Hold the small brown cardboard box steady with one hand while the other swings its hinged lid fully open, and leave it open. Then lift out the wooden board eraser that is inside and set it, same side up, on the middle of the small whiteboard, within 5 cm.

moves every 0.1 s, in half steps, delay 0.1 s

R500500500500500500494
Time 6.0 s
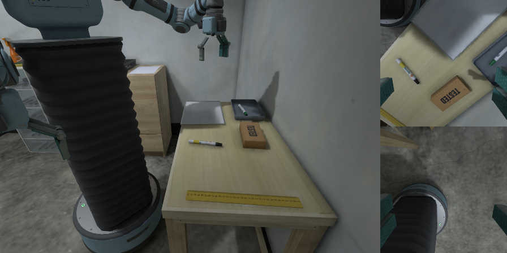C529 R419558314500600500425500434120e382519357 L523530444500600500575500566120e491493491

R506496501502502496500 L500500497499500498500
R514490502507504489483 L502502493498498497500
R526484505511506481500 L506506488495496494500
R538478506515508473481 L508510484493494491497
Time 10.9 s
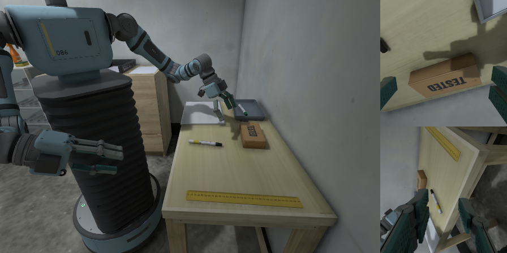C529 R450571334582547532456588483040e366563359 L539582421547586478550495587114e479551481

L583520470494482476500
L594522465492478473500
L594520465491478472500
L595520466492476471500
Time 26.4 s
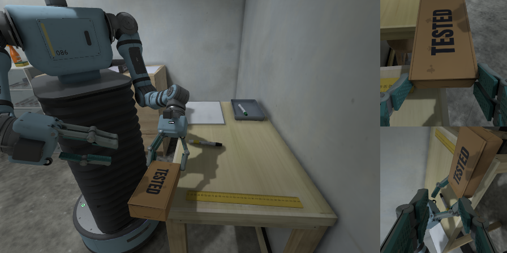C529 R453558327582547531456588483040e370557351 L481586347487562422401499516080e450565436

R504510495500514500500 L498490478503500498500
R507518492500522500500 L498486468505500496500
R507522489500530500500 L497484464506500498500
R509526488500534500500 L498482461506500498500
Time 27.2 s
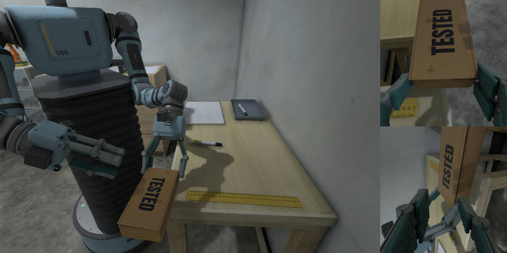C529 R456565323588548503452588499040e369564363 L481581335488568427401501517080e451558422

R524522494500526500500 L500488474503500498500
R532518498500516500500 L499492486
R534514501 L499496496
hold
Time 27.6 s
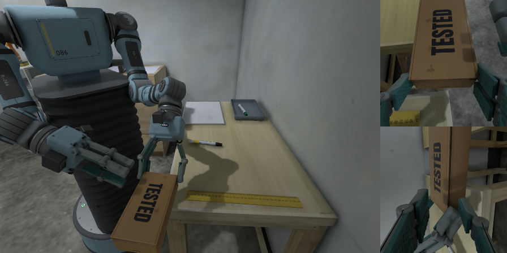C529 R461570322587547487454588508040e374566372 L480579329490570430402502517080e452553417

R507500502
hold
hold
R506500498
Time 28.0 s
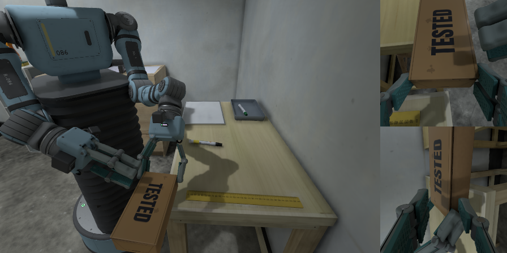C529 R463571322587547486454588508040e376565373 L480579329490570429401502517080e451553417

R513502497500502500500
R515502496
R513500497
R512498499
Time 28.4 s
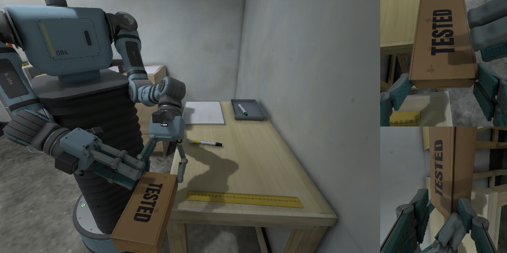C529 R465571322587547485454588508040e378565373 L480579329490570429401502517080e451553417

R512498499
R512496499
R509494498
R507490499
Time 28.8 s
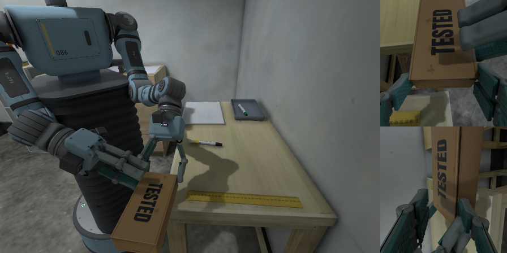C529 R468571321587547485454588508040e380564372 L481579329490570429401503517080e452553417

R506486501
R506484501
R504484499
R504482499
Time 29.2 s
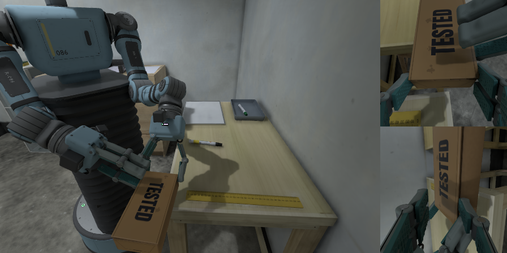C529 R468570321587548485453588508041e381563372 L481578329490570429401502516081e452553417

R504482499
hold
L497500500500502500500
hold
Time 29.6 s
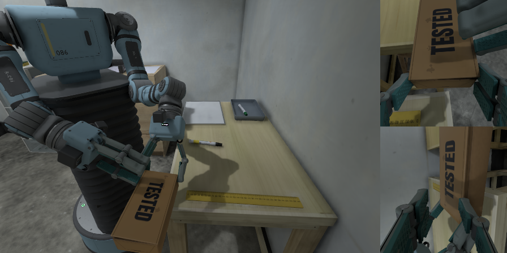C529 R469567321587548485453588508040e382562371 L481579329490570429401502516080e452553417

hold
R495500504
R488502507
R486506505499500498500
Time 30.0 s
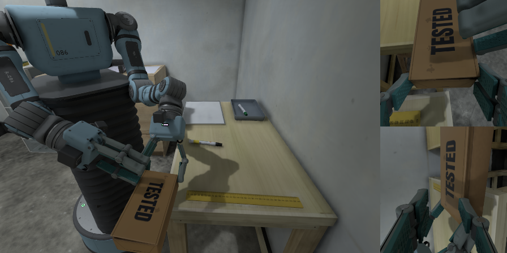C529 R468567321587547485453588508040e382563371 L481579329489570429401502517080e452553417

R491510502
R500510500
R504508499
R509504498
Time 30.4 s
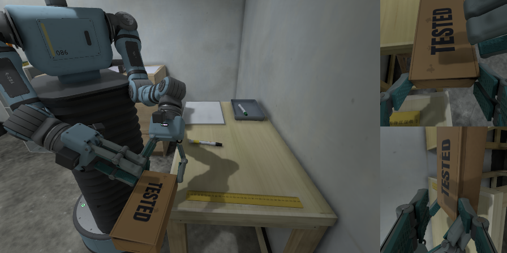C529 R467569322587547485454588508040e380564372 L480579329489570429401502517080e452553417

R510500500
R510496500
R508492501
R507486499500500497500
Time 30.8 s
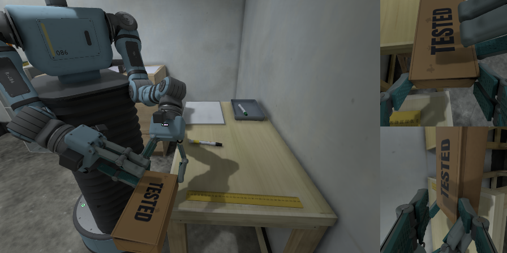C529 R468569321587547485453588508041e381563372 L481579329490570429401502517080e452553417

R509484498
R509486498
R510488500
R508488501
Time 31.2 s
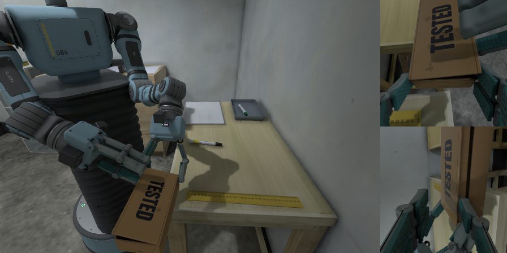C529 R469566321587547485454588508040e382562371 L481579329490570429401502516080e452553417

R508490501
R507494499
hold
hold
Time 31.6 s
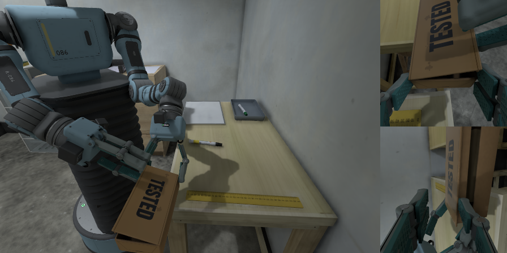C529 R470565321587547485454588508040e383562371 L481579329490570430401502516080e452553417

hold
hold
hold
hold
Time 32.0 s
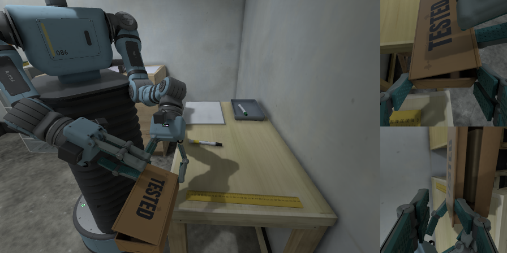C529 R470565321587547485454588508039e383562371 L481579329490570430401502516080e452553417

hold
hold
hold
hold
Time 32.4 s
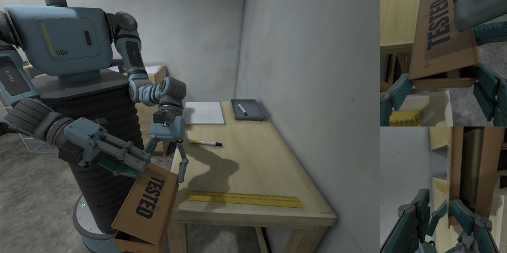C529 R470565321587546485454589508037e383562371 L481579329490570430401502517081e452553417

R504494499500492500500
R508486497500484500500
R508478494500476500500
R511472491500472500500
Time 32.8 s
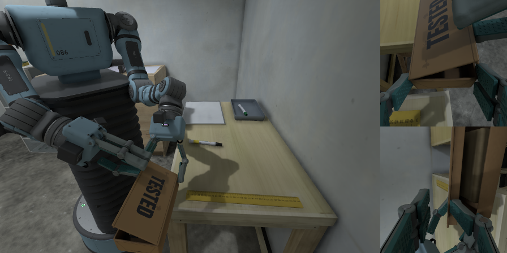C529 R471563321588547490454588505037e383560368 L481579329490570429401502516081e452553417

R514468489499468498500
R519468488499468498500 L498498501
R521468488500472500500
R524472489500480500500
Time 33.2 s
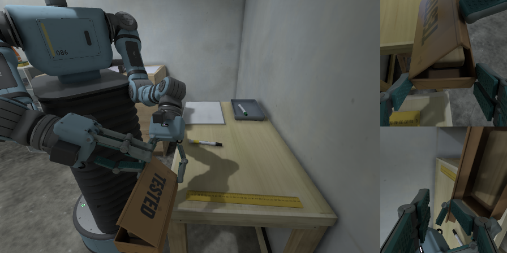C529 R474557319588546510454589495037e386552355 L481579329489570430401502517081e452553417

R529474492
R536476495
R540482496498500501500
R543488494
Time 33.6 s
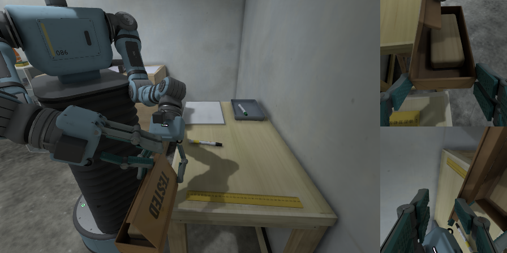C529 R480552317587546518455589491039e392543349 L480579329489570429401502517081e452553417

R543496494
R545500493
R545506493
R543508494
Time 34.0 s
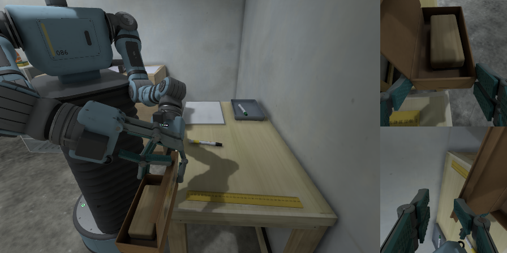C529 R489550315586547519454588490038e398534347 L481579329489570429401502517081e452553417

R526508498
hold
hold
hold
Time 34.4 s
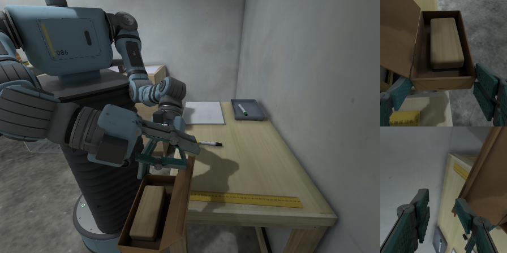C529 R495552315587547518454588490039e402526346 L481579329489570429401502517080e452553417

R479498496
R454498493 L501500502
R425498492 L506500511498498501500
R409498490 L513500523497498502500
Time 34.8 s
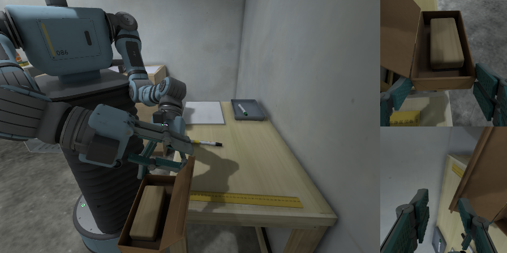C529 R491551314587547517454588490040e399532346 L481579329489570429401502517080e452553417

R400500492 L524500537494496502500
R401500491 L531502547492496503500
R399498490 L541504559492494503500
R403498489 L548506569491492502500
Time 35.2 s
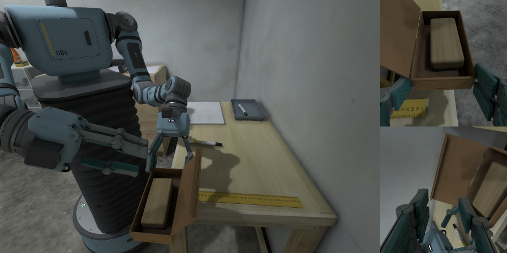C529 R471551311587547516454588490040e385545346 L485579336490567427401501515080e454557423

R420500491 L552506576488492501500
R438500495503498500500 L557508583488492501500
R469500499 L560508583491492502500
R489500499 L562508586493492501500
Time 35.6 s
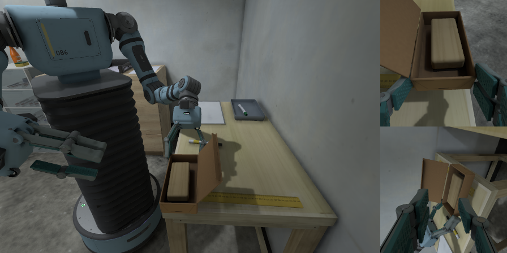C529 R454551309587547517454588490040e371550343 L495580352493561421400500509080e461562440

L560506583497492500500
L560506583499490498500
R498498501 L560506583499490498500
L558508584500492500500
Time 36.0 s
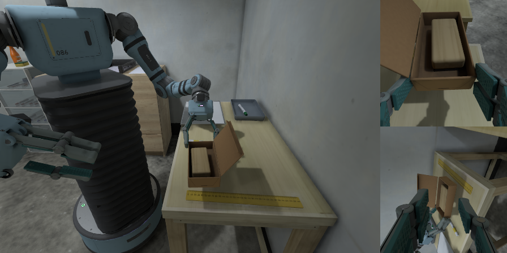C529 R452551309587547518454588491040e370550342 L510582372498559419400500502080e471560464

L559508586500492500500
L558508584500490500500
L560506583502490499500
L561506584502490499500
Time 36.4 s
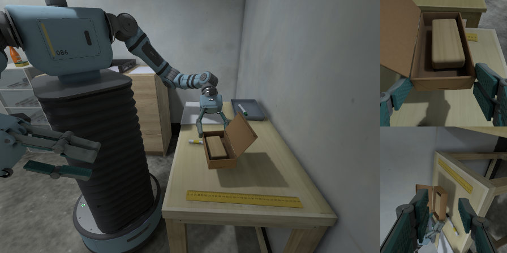C529 R452551309587547518454588491040e369550342 L520583388502558419400500497080e476555477

L560508583502490499500
L559508586500490500500
L559508586500490500500
L560508583502490499500
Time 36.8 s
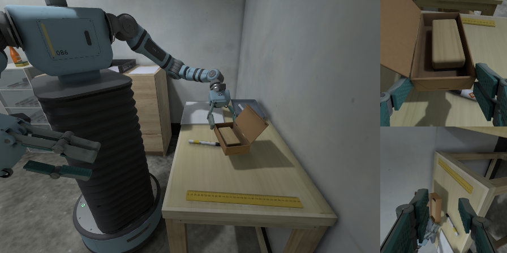C529 R452551309587547518454588491040e369550342 L532585406507559419400499491080e480546489

L558508581502490499500
L553510575502492499500
L546518566502492499500
L538528552
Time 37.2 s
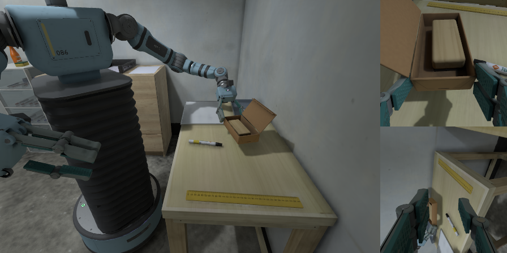C529 R452551309587547518454588491040e369550342 L544586423512559420401499485080e483540493

L522540528502496499500
L507544509
L501540502
L500528500
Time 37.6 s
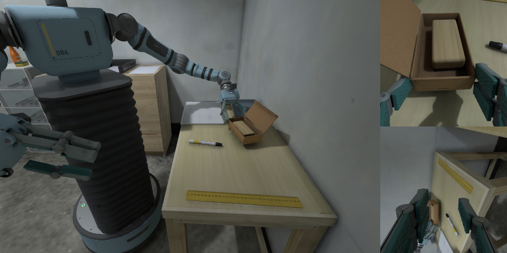C529 R452551309587547518454588491040e370550342 L549593430514559420402500482080e485541488

L499522498
L497518500500498500517
L500510500
hold
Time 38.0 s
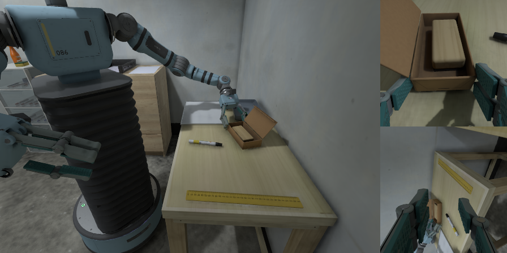C529 R452551309587547518454588491040e370550342 L549598430515559420402500482081e485543485

hold
hold
hold
L496496518500502500500
L493488536
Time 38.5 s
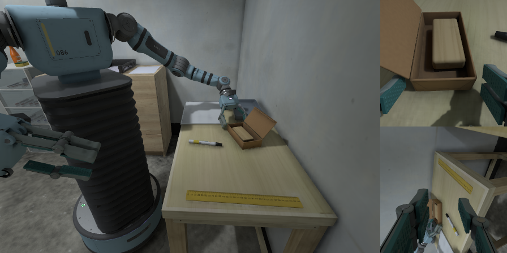C529 R452551309587547518454588491040e370550342 L549599430515559421402500481097e485544484

L488472540503504498500
L482462532508508494503
L469468509520518487500
L462480487528528481505
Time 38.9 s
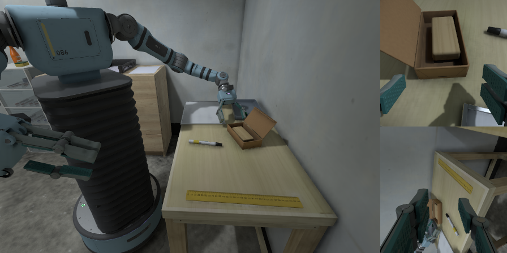C529 R452551309587547518454588491040e370550342 L547594437514561422401503484097e483539494

L462486474531532478500
L465488474533534477500
L470490475534534476500
L476492476533534477505
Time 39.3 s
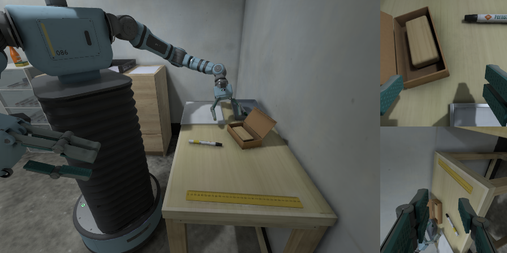C529 R452551309587547518454588491040e370550342 L539591433510576435402519508102e483534500

L479492473533532477500
L485492474533532477500
L489494473534532476500
L492494473534532476504
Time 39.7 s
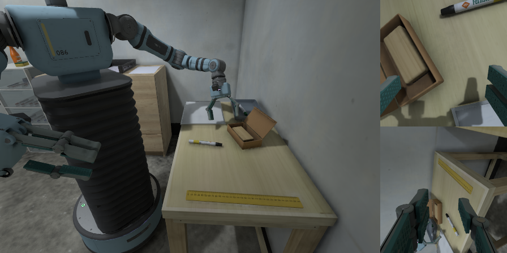C529 R452551309587547518454588491040e370550342 L535590428511588453412530536107e484538495

L498496474533530477500
L502498473534530476500
L505500471536530477500
L508500471536532477504
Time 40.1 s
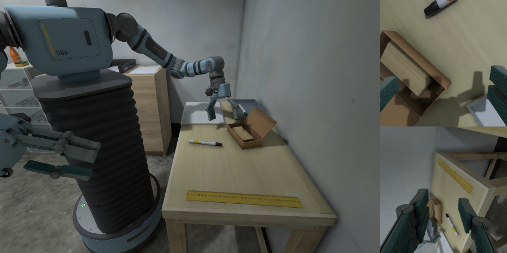C529 R452551309587547518454588491040e370550342 L534589423518594473429532563111e483547481

L512502470534532476500
L518502471534530476500
L521502471534530476500
L524504469534532476500
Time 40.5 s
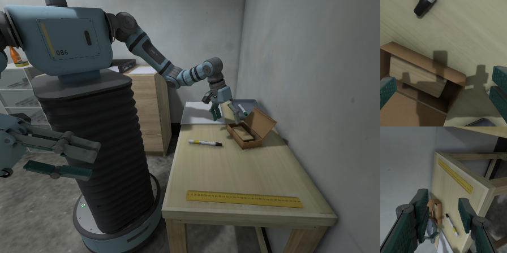C529 R452551309587547518454588491040e370550342 L537589417530595491450523584115e480554463

L528506471534532476500
L531508471533530474500
L527508476527526479500
L521506481519518485500
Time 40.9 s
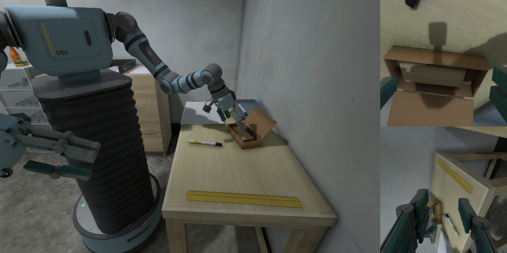C529 R452551309587547518454588491040e370550342 L543590411545589506473507596115e476555448

L511502489510510490500
L505502496504504495500
L500504500
hold
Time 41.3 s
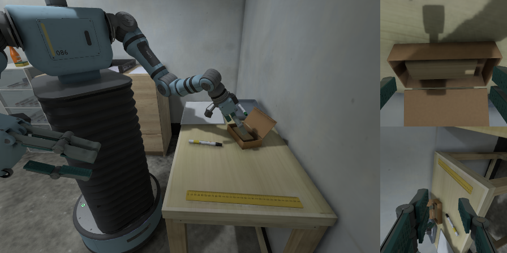C529 R452551309587547518454588491040e370550342 L546590408552585510482500598115e474556443

hold
hold
L507510499500496500500
L516520501500492500500
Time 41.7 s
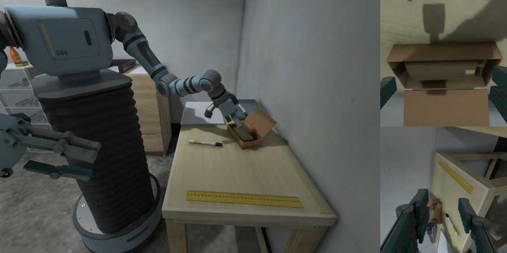C529 R452551309587547518454588491040e370550342 L547591409552585510482500598115e474556443

L518526501500492500500
L517524502
L515524503
L514522505
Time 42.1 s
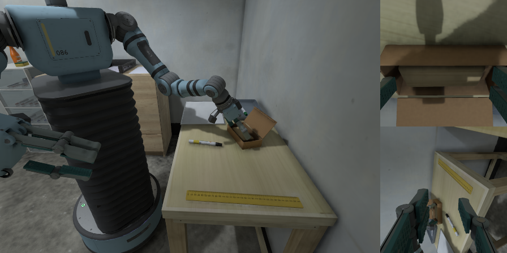C529 R452551309587547518454588491040e370550342 L550596409551585513477499597115e476554441

L514522505
L511518504
L506510501
hold
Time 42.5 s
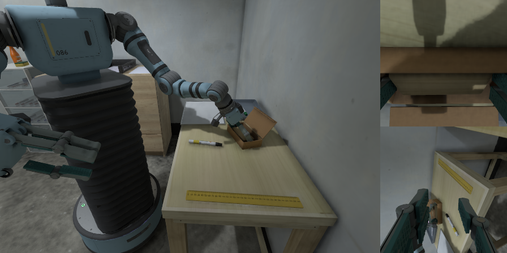C529 R452551309587547518454588491040e370550342 L553600410552585513477499597115e477553441

hold
L498500501500498500486
hold
hold
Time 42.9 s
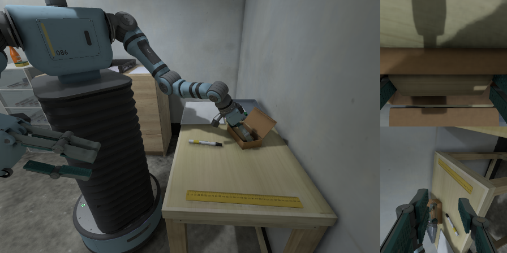C529 R452551309587547518454588491040e370550342 L553600410552585513476500597107e477553441

hold
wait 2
L502480499
L500460500
L500446503
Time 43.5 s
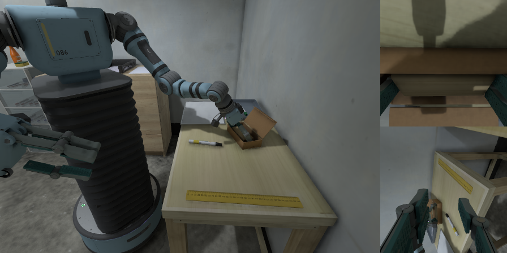C529 R452551309587547518454588491040e370550342 L553599410552585513477500597106e477552441

L496444511497498500500
L482456539494488499500
L468472570492478496500
L458482589494474495500
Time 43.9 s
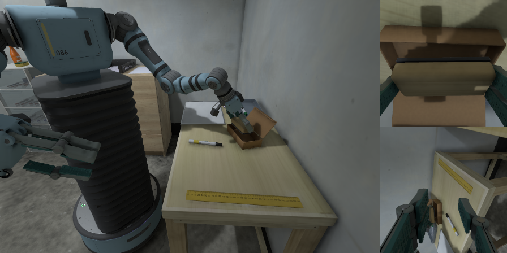C529 R452551309587547518454588491040e370550342 L551589413552585512474502596106e478553445

L449486598494476495500
L447490597496478495500
L444494597498480497500
L445498599500480497500
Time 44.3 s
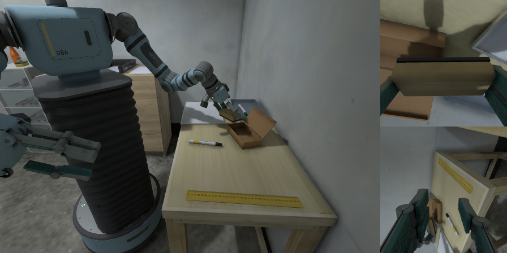C529 R452551309587547518454588491040e370550342 L541585431554583515459510591106e474558466

L451502599502480499500
L453508602504480502500
L456512603504478505500
L459516603503474508500
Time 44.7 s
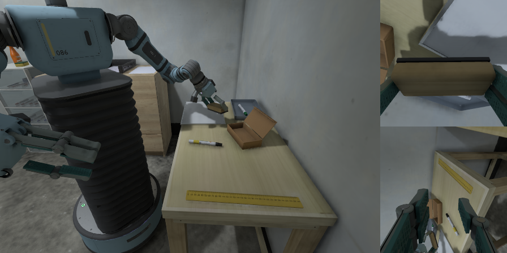C529 R452551309587547518454588491040e370550342 L530586452553582522447511584106e473552491

L459518600504468512500
L460516589505466514500
L463508572505466514500
L466502554506470511500
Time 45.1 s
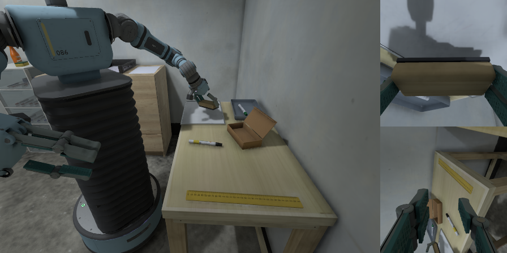C529 R452550309587547518454588491040e369550342 L521589472543584534431507572106e476533508

L473500537505478509500
L485498519
L493498508502496503500
hold
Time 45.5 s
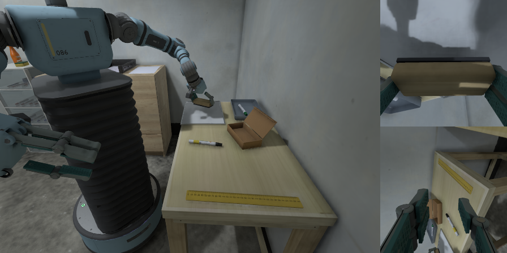C529 R452551309587547518454588491040e370550342 L516590480533585542421501561106e480524511

hold
L500514500
L499530498
L497538500
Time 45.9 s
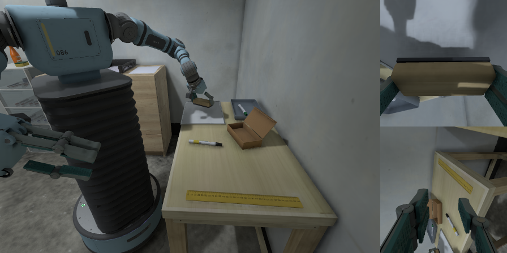C529 R452551309587547518454588491040e370550342 L515591480531585543420499560106e479526511

L497538500
L497528500
L499520498500500500514
hold
